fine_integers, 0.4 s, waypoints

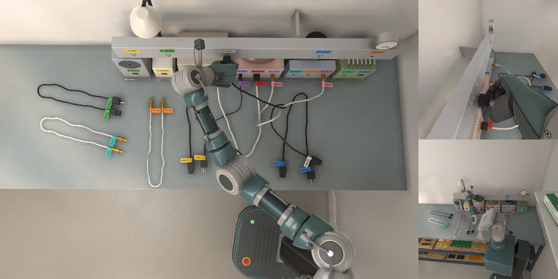R 428 -691 1082, 4 -59 -80, -100 -2 -4, 8, tips 14 34 123, 18 68 126, 6 45 63, -10 43 56, -22 42 50. Base. Camera 416 -284 2125, 2 -13 -99, -98 -17 0
42772,-69130,108222,18753,-18655,6533,768,1381,3402,12310,1771,6844,12571,600,4496,6294,-1002,4301,5584,-2197,4200,5042,0,0,0

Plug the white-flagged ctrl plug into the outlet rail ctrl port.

42878,-69134,108091,18822,-18633,6601,1139,1284,3230,12336,1631,7104,12578,598,4501,6290,-1013,4322,5575,-2161,4202,5032,0,0,0
